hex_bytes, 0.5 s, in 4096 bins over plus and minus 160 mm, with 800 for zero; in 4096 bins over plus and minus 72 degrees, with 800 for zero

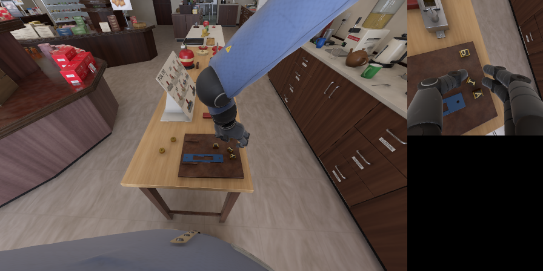R 133 472 402, 30 90 32, 91 -16 -39, 32, tips 0 -28 177, 15 26 178, -15 26 178. Camera 1369, 0 74 68, 100 0 0

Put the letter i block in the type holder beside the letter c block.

7907F681F7F27EC819CAD800800800800800800800800800
